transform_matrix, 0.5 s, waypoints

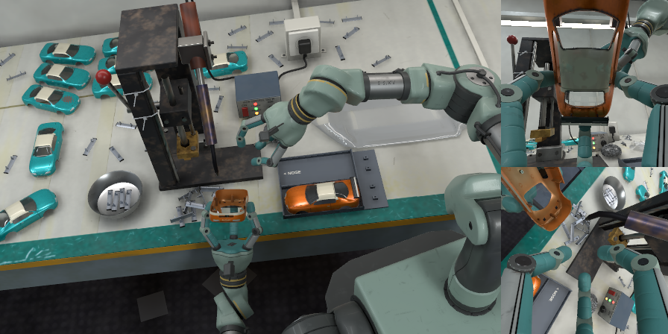R 546 159 218, 26 63 -74, 96 -10 25, 38, tips 0 -27 147, 24 13 147, -23 13 147. L 478 241 145, 58 -27 77, -67 -69 26, 73, tips 0 47 146, 41 -22 146, -35 -19 146. Base. Camera -247 322 1192, 61 -11 -79, -32 -94 -11
right matrix: -0.080 0.963 0.256 0.546 0.773 -0.102 0.626 0.159 0.629 0.248 -0.737 0.218; gripper: 0.038; thumb: 0.000 -0.027 0.147; index: 0.024 0.013 0.147; middle: -0.023 0.013 0.147
left matrix: -0.463 -0.670 0.581 0.478 0.668 -0.694 -0.269 0.241 0.583 0.263 0.769 0.145; gripper: 0.073; thumb: 0.000 0.047 0.146; index: 0.041 -0.022 0.146; middle: -0.035 -0.019 0.146
base: 0.000 0.000 0.000

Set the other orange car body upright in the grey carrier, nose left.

right matrix: -0.030 0.961 0.276 0.520 0.878 -0.107 0.467 -0.014 0.478 0.256 -0.840 0.183; gripper: 0.039; thumb: 0.000 -0.028 0.147; middle: -0.023 0.014 0.147
left matrix: 0.092 -0.721 0.686 0.461 0.671 -0.464 -0.578 0.184 0.736 0.514 0.441 0.155; gripper: 0.058; thumb: 0.001 0.027 0.142; index: 0.020 0.000 0.138; middle: -0.024 -0.012 0.143
